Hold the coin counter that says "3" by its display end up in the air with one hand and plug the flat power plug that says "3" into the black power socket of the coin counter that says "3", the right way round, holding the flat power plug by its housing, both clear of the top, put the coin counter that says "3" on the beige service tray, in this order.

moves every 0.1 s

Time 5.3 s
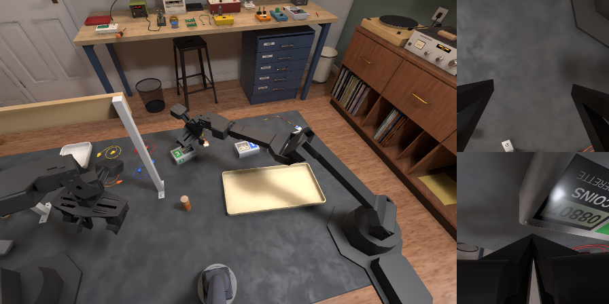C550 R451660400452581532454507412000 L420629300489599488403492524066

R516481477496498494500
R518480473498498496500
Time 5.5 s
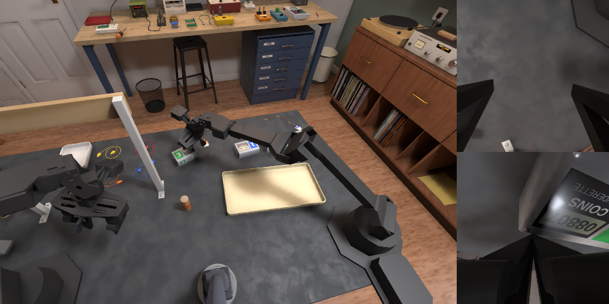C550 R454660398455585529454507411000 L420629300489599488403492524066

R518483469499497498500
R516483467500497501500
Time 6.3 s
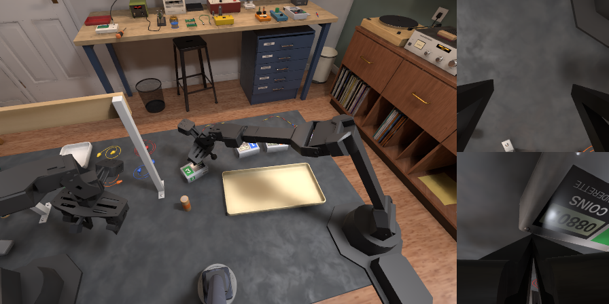C550 R465660379457587524461506408000 L421629300489599488403492524066

R496484459501493503500
R495482467501494503500
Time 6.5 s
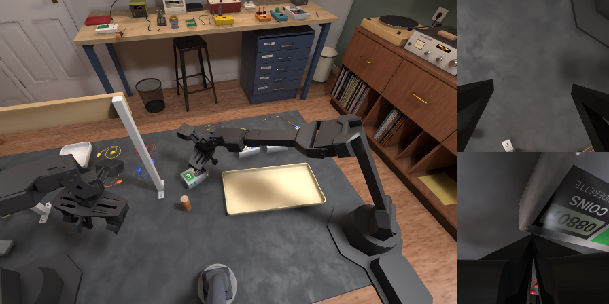C550 R465660371456587522465506407000 L421629300489599488403492524066

R497477476
R504464485501497502500
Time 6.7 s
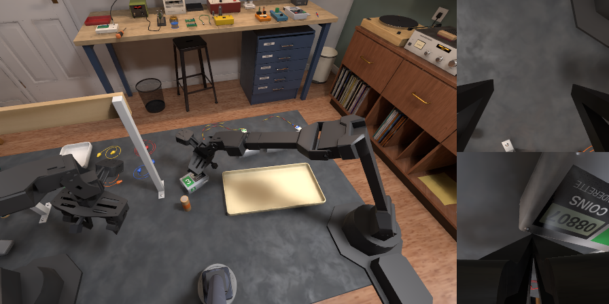C550 R465660367456588521468506406000 L421629300489599489403492524066

R512450492501499503500
R515441494
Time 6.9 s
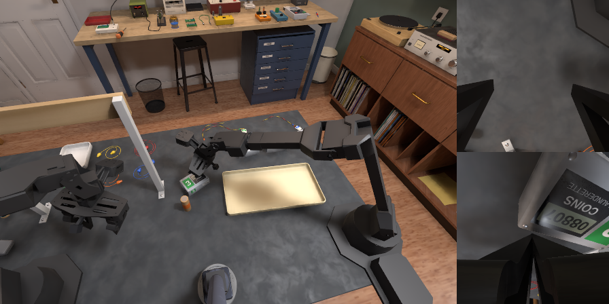C550 R467658365457588520469506405000 L421629300489599489403492524066

R514442494
R510455495
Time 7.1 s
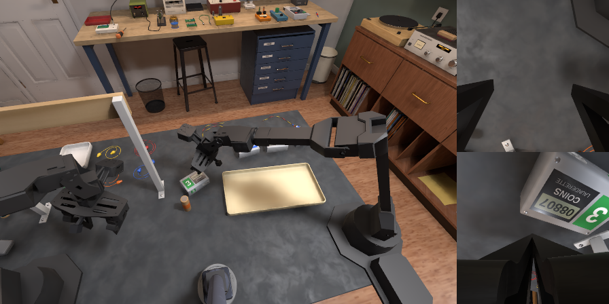C550 R469651364457588520469506405000 L421629300489599489403492524066

R505467497
hold
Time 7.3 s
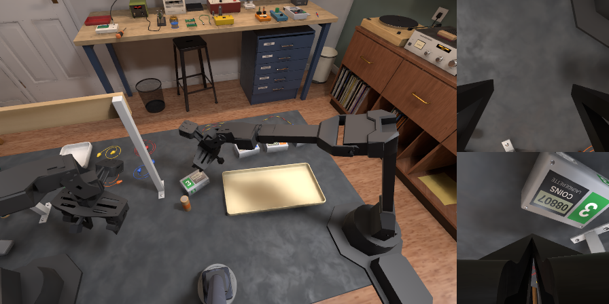C550 R471648363456588520469506405000 L421629300489599489403492524066

hold
R501480507501502503540 L510497503501502499500
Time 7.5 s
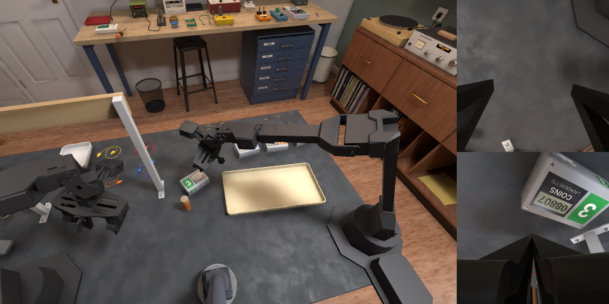C550 R471648363457588520469506405000 L421629300489599489403492524066

R504481515500506503500 L520498505501504498500
R512487528498511501500 L535501509501508497500
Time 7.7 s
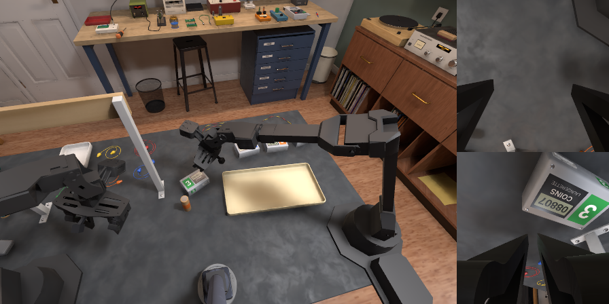C550 R472648363458588520467505406012 L422629300488599488403491525066

R520494540496516499500 L547505514501511496500
R526496548494519497500 L555508520501514496500
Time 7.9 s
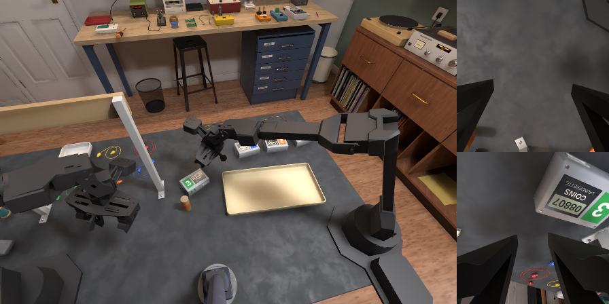C550 R475648368460589521460504408030 L428630302489599489405492530066

R531498550494521496500 L558510526502515496500
R533499550493521496500 L557509532502515496500
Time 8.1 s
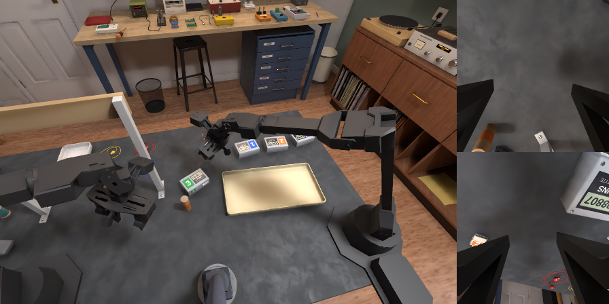C550 R480649376465591521450501413040 L437632305489599490408494538066

R533497549494521496500 L554508537502515496500
R533497550494521496500 L551507542501515497500
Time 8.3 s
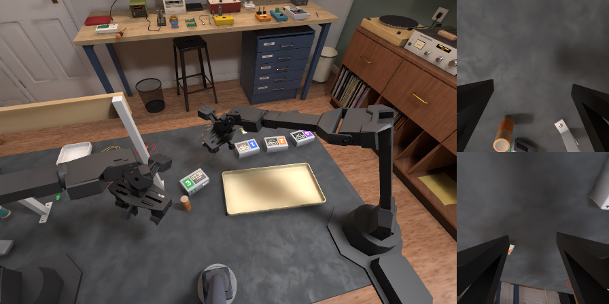C550 R486650383471593521440500420040 L445635310489599491411495546066

R533497550493522496500 L547506547501515497500
R533497550493522496500 L542506551501515497500
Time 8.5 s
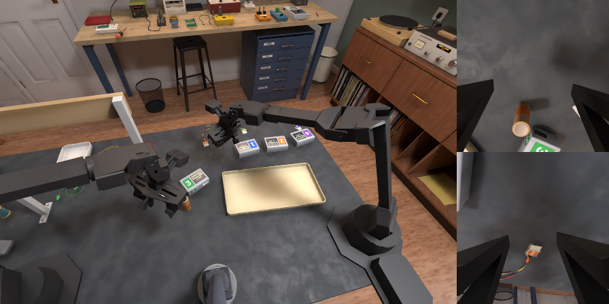C550 R491651390476595521431498428040 L453636317490599492416496554066

R533497550493522496500 L537506555501514497500
R532497549494521496500 L532506558502514497500
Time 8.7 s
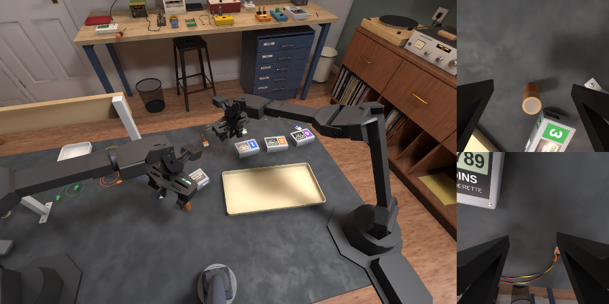C550 R497651398482597519422498437040 L459638325490599492421497561066

R532497549494521496500 L528506560502513497500
R532497548494521496500 L523504561502512497500
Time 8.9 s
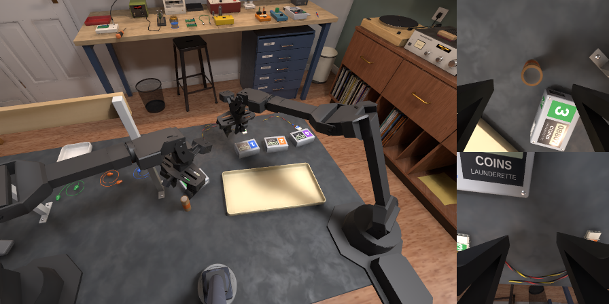C550 R503652405487598517415498447040 L464640333490599494427497568066

R533496547494521496500 L519502559501511497500
R531499544494519496500 L514502553501509497500
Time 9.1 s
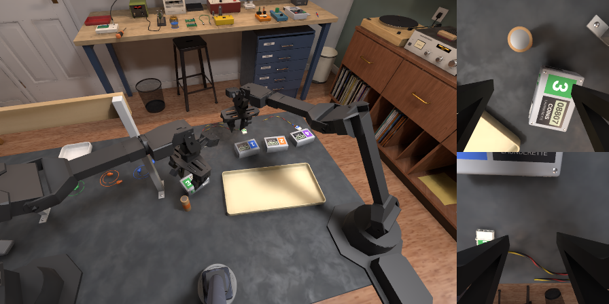C550 R508653412492599514410498457040 L468642343491599494432498573066

R527502538495517496500 L510503546501508498500
R518508528496512496500 L508507534500505499500
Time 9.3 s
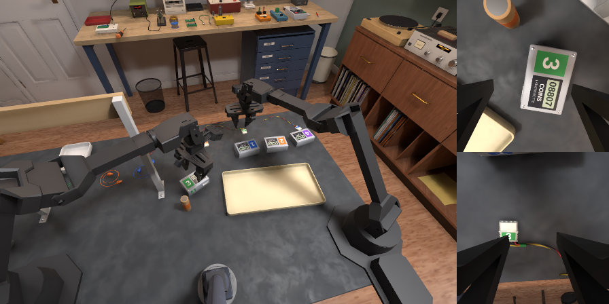C550 R513655419496599510406499467040 L469644350491599494435499576066

R510512518497508497500 L507510523499504501500
R503512511 L505509513499502501500
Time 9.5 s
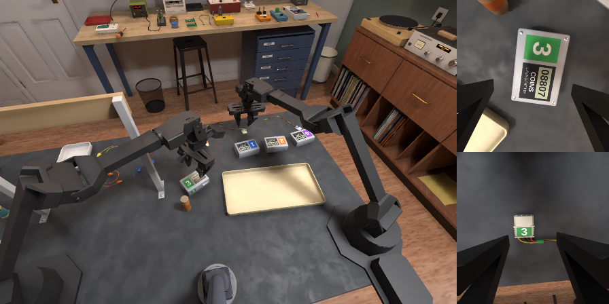C550 R516658422499600507404501473040 L470647355490599493437499578066

R499508506499501500500 L504506506499501501500
R499501505 L503501503
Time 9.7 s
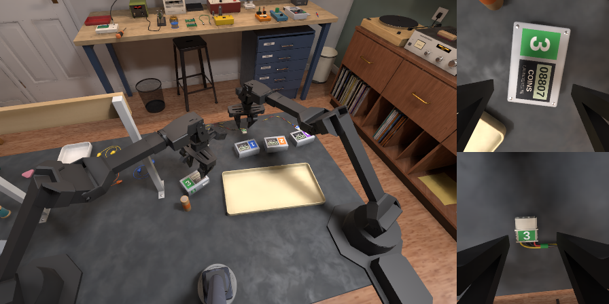C550 R516660423500600506404502473040 L471649355489599492438499578066

hold
hold
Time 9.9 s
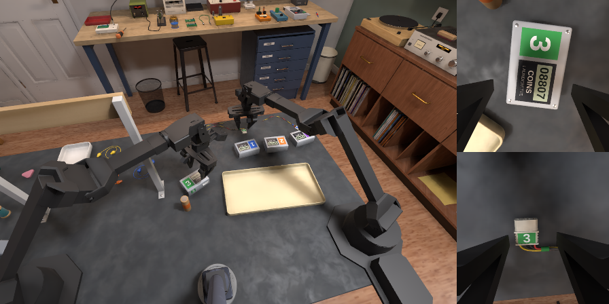C550 R516662423500600505404502473040 L471650355488599491438499578066

hold
R498493504502501500500 L504494503502501499500
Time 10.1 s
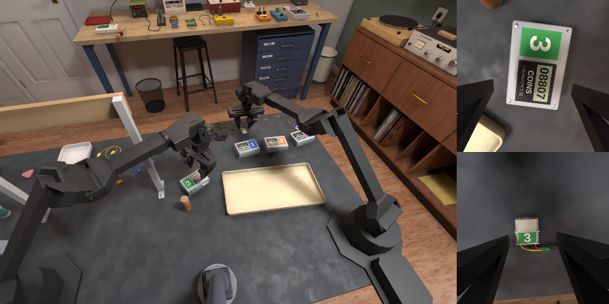C550 R516662423500600505404502473040 L471650355488599491438499578066

R498494505503502500500 L505497504502503499500
R499496506503503499500 L506501505502505500500
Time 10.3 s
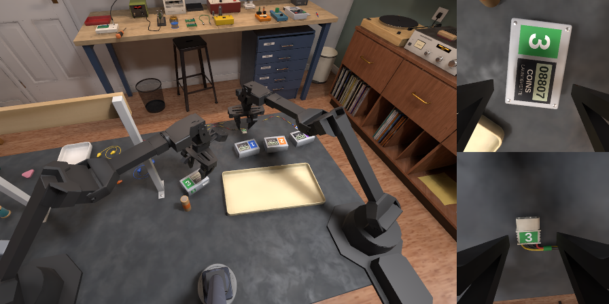C550 R516662423501600506403503475040 L471651356487599491439499579066

R498497506503503498500 L507505505502506500500
R497498505 L507510505501505501500
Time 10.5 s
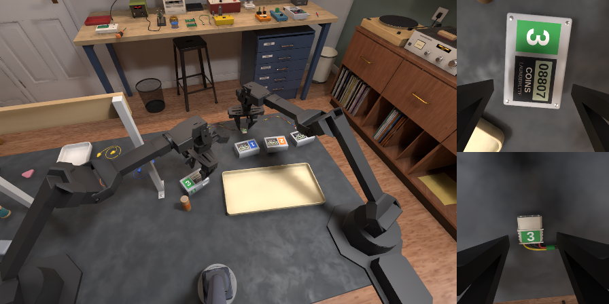C550 R517663424503600506403505477040 L472653357486599492441498581066

R497498504 L506513504501504501500
R498498503501500501500 L504515503500502502500
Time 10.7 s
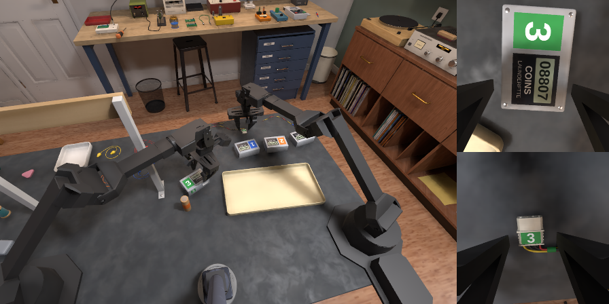C550 R517665424504600506403505477040 L472657357484598491443498582066

R499498504 L503515502499501502500
R499497504 L503512502
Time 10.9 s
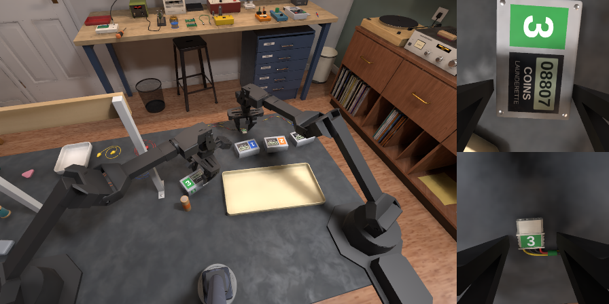C550 R517665424504600506403506477040 L472661357482598490443498582066

R498496505501500502500 L503507502499500501500
L503501503
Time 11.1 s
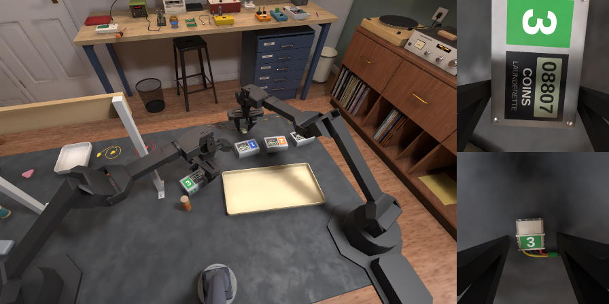C550 R517666424504600505403505477040 L472663357481598489443498582066

hold
hold
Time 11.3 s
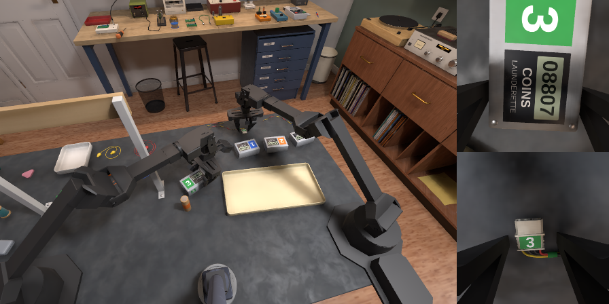C550 R517666424504600505403505477040 L472664357481597489443498582066

hold
R499491504501501501460 L503492502502501498460
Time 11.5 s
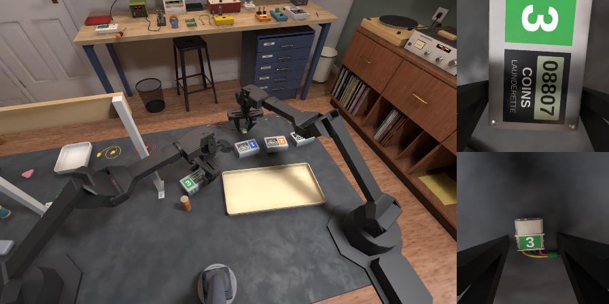C550 R516666424504600505403505477040 L472664357481597489443498582066

L503492502502501498460
L503492502502501498460
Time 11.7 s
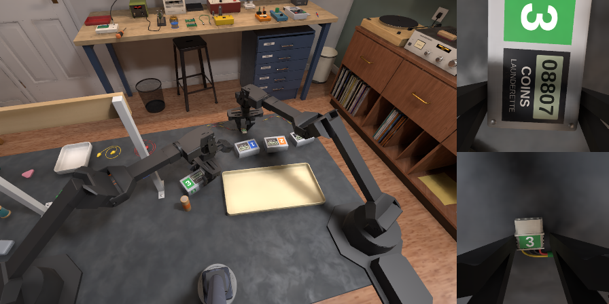C550 R516666424504600505403505477024 L472664357481597489443498582061

L502491502501500498490
L502491502501500498490
L502491502501500498490
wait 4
R498477503503500503500
R496461503504500504500
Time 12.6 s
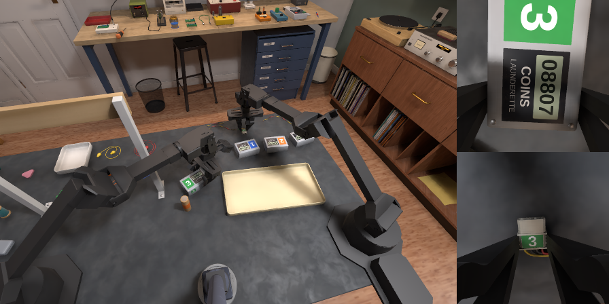C550 R517666424504600505403505477022 L472664357481598489443498582060

R496439503506499505500
R496418503509499507500
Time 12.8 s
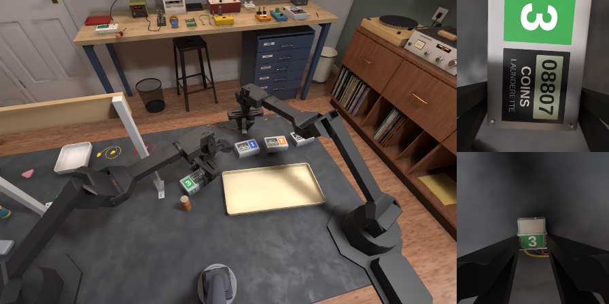C550 R517664424505600504403505477022 L472664357481597489443498582060

R496409501510499508500
R497416496509500507500
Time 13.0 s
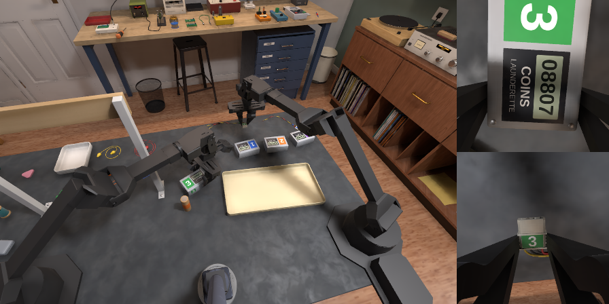C550 R517654424502600508403504477022 L472664357481598489443498582060

R500434489507501505500
R502452482506502504500
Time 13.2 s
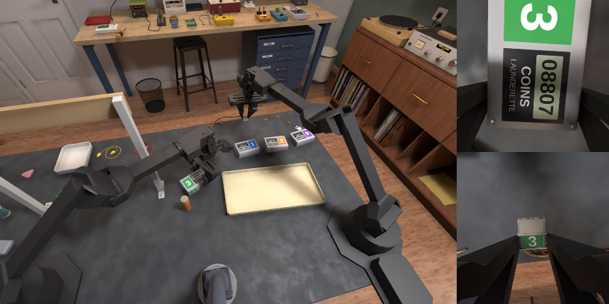C550 R517645423500599510403502477022 L472664357481597489443498582060

R505467475504503503500
R507478469503504503500
